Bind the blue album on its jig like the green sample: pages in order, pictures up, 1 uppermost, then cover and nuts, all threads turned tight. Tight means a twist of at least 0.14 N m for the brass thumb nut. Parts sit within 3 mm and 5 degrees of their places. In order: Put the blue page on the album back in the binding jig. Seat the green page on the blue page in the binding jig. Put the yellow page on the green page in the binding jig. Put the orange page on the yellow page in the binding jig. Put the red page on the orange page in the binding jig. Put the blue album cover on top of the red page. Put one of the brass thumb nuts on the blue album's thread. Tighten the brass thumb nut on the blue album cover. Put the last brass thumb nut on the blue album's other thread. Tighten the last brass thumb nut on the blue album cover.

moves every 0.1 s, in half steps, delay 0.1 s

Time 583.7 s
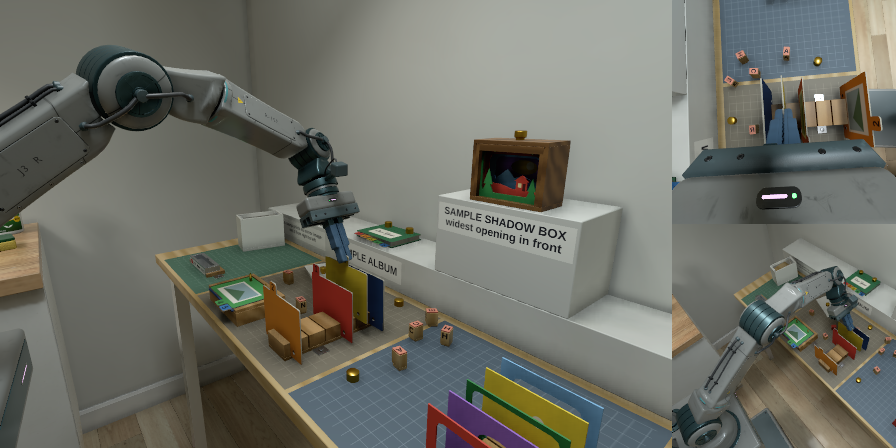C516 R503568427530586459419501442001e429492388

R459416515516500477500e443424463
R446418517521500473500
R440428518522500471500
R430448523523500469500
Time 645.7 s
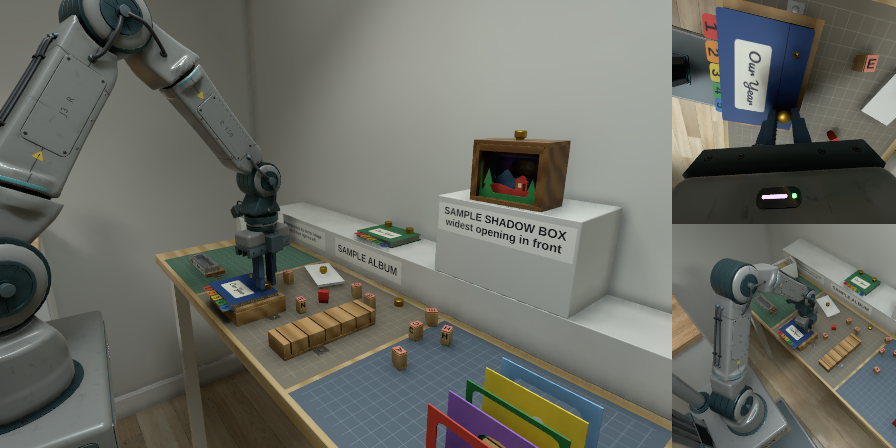C516 R460591449500600500569500572020e418469405

R502502501500620500500
R502502501500618500500
R502502501501600498500
R503502499500576500500
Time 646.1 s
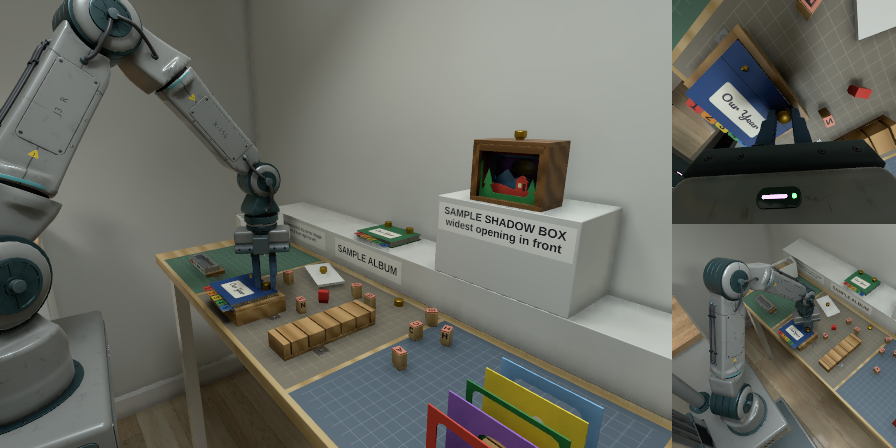C516 R459591449500600500600500497021e412470410

R503502499500542500500
R503502499500516500500
hold
hold
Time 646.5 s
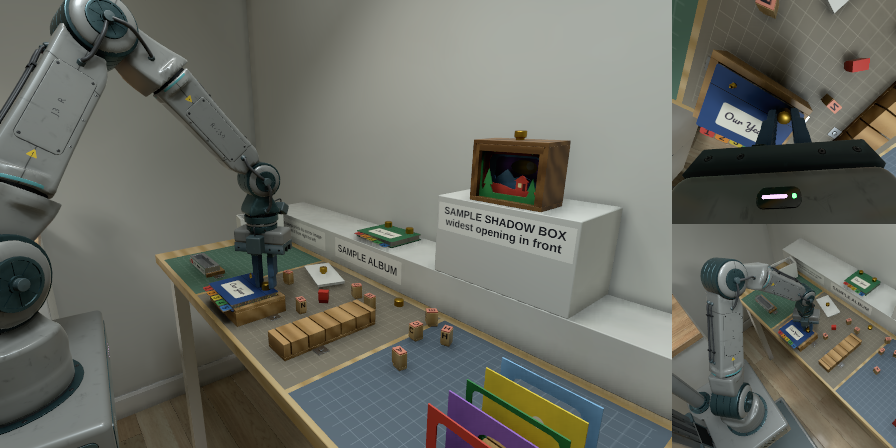C516 R459591449500600500596500472020e409471412

R503500499500534500500
R503500499500562500500
R503500499500550500500
R501502498498520499500
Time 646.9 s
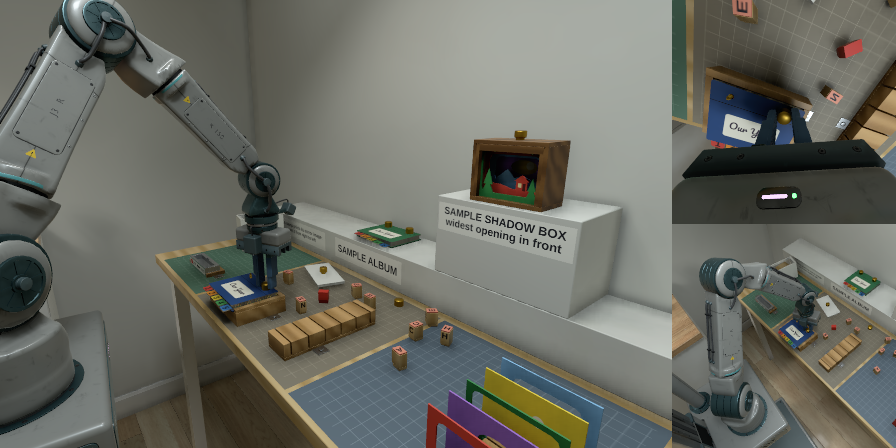C516 R460591449500600500585501448021e407471414

hold
hold
R501502498500500500514
hold
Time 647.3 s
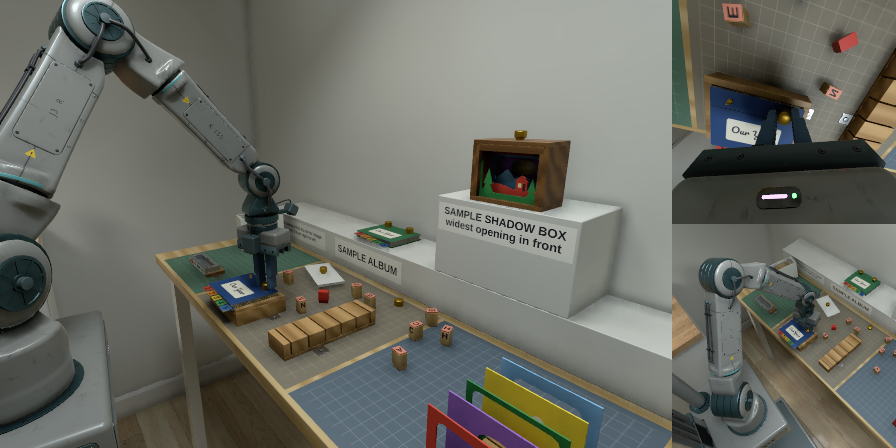C516 R460591449500600500584500445020e407471414

hold
hold
R500496500500498500508
R500482500500486500500
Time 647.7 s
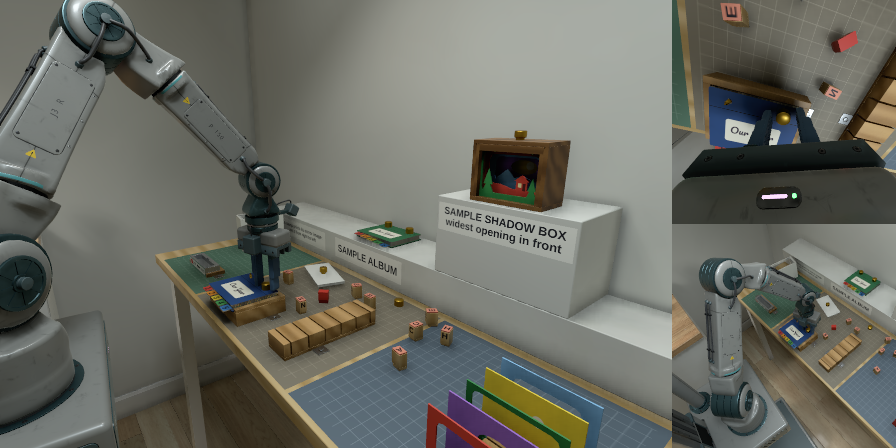C516 R460591449500600500583500445042e407471414

R503466499500468500500
R521450501500436500500
R548444501500406500500
R589460500500386500500
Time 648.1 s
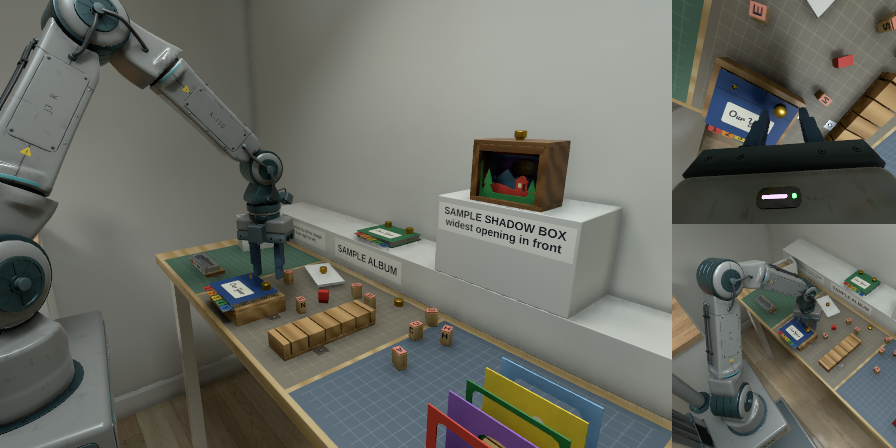C516 R463583449500600500597500474042e407469410

R618482498500380500500
R634498499498380499500
R635502500501378498500
R634502499501378498500
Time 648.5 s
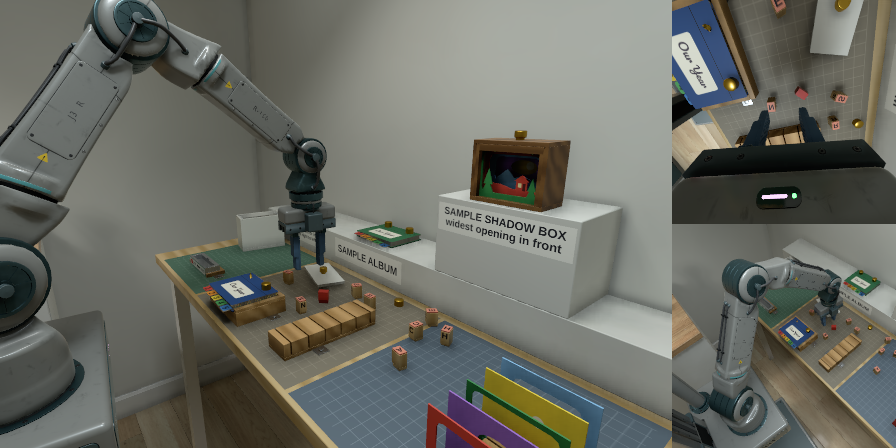C516 R487579449500600500583500555042e423472408

R637502498500378500500
R637502498500378500500
R631506499501378498500
R615526499501382498500
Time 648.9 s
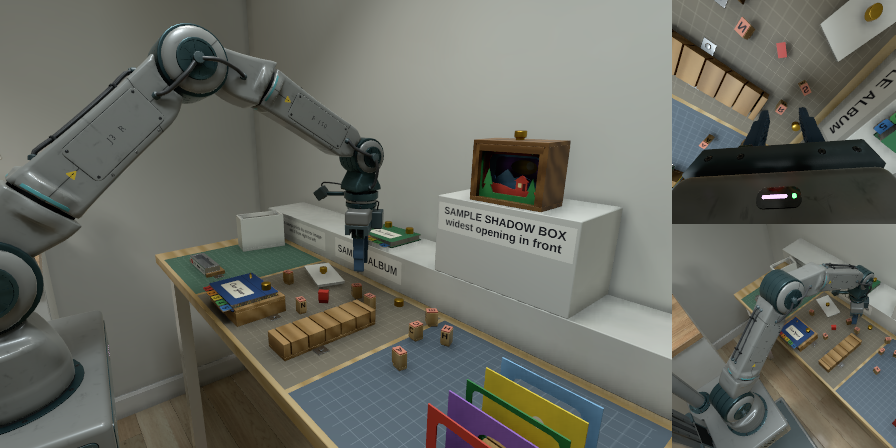C516 R515580448499600500512500599042e444484406

R593544500501390498500
R561550499501418498500
R533538499501448498500
R511520502501474498500
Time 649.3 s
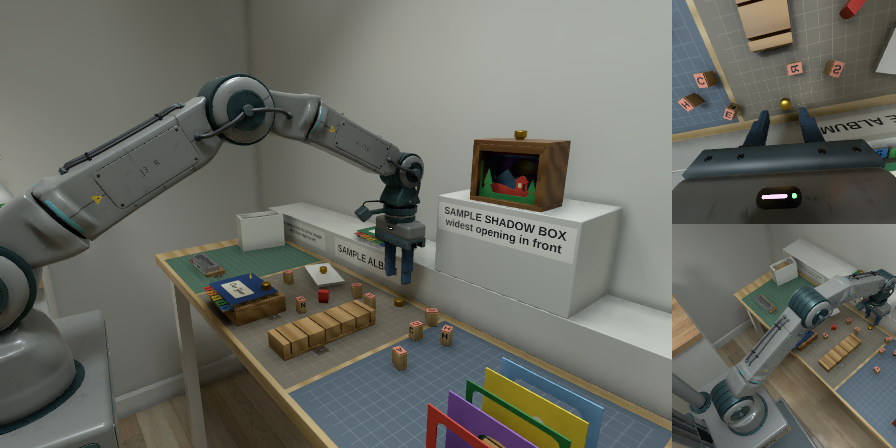C516 R532588447499600500447500585042e461500403

hold
hold
hold
hold
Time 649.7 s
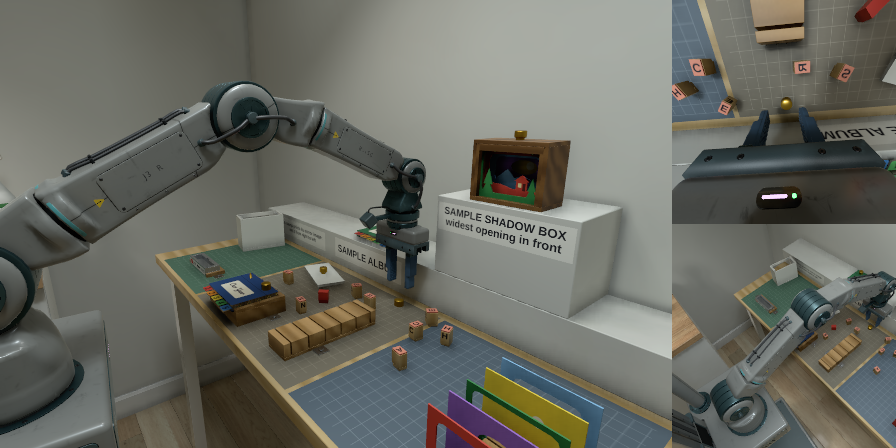C516 R532590448500600500441500581042e463502403

hold
R499510502
R498522503
R497534505
R497538505
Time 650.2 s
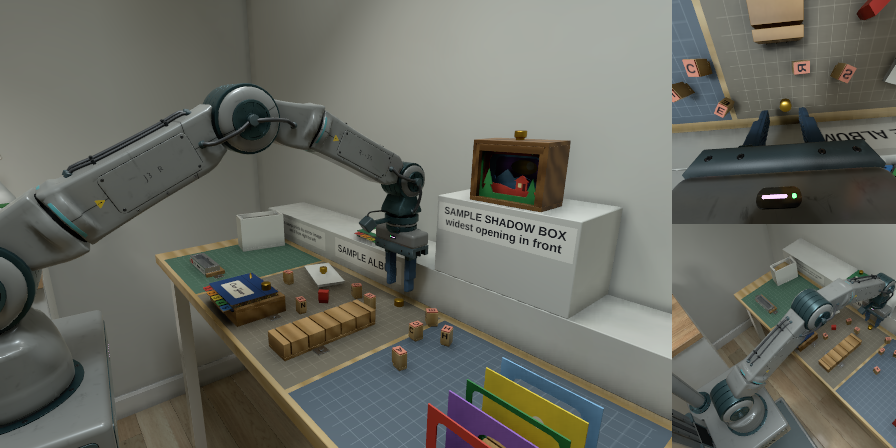C516 R532592448500600500441500581042e463503403

R498540503
R499536502
R498528499
R498522499
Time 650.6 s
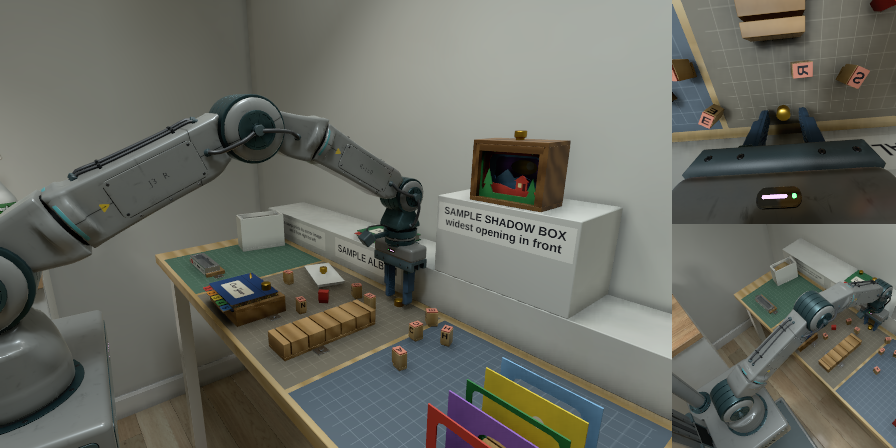C516 R532600449500600500441500581042e464506405

R500514500
hold
hold
hold
hold
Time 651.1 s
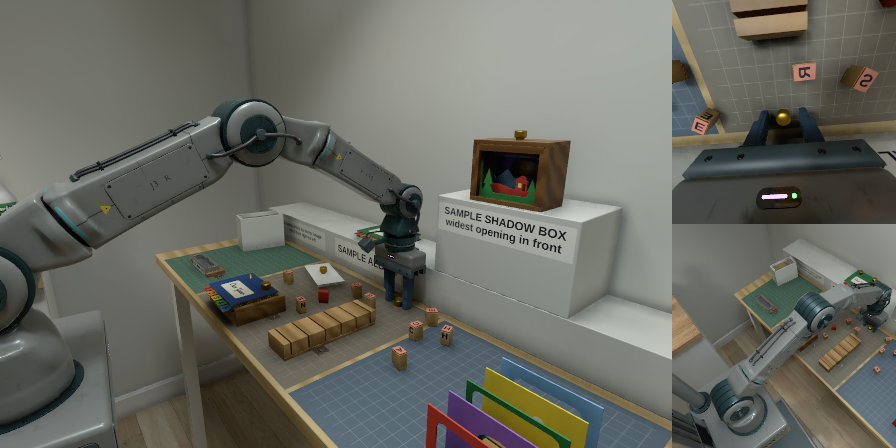C516 R532602449500600500441500581042e465508405

R500498500500500500460
R500498500500500500460
R500500500500500500479
hold
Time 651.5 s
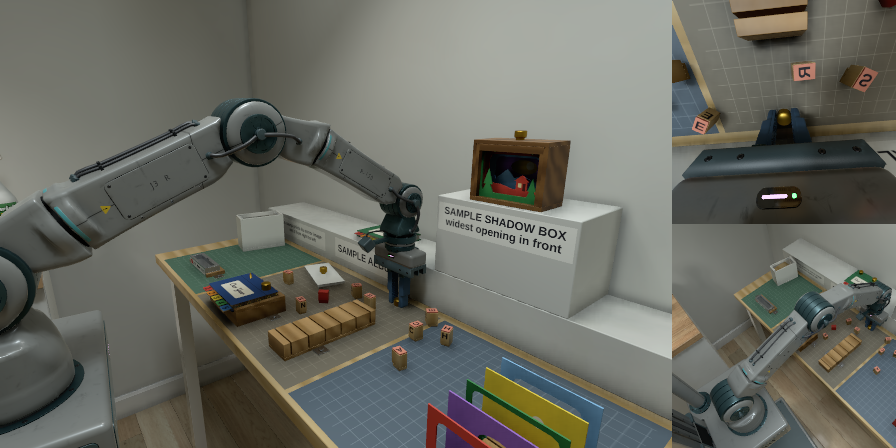C516 R532602449500600500441500581020e465508405

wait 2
R501480498
R500458500
R496424500500496500500
R486406503500484500500
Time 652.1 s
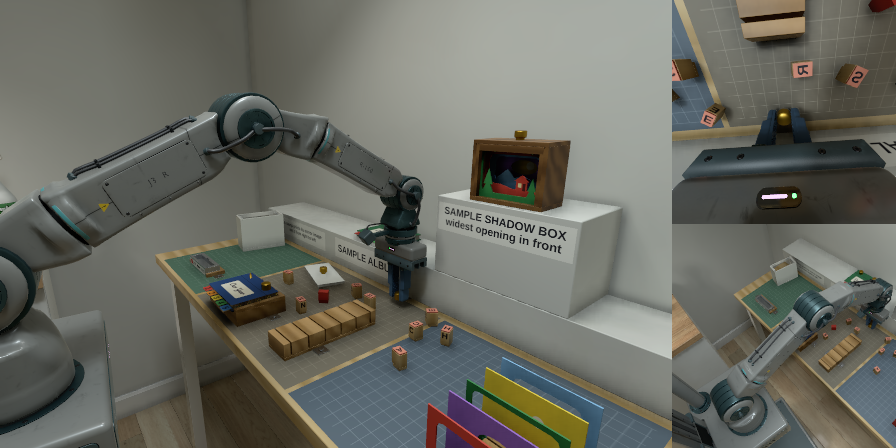C516 R532597449500600500441500581020e464506404

R458414508500448500500
R428444511500412500500
R409474516498388499500
R404488517498382499500
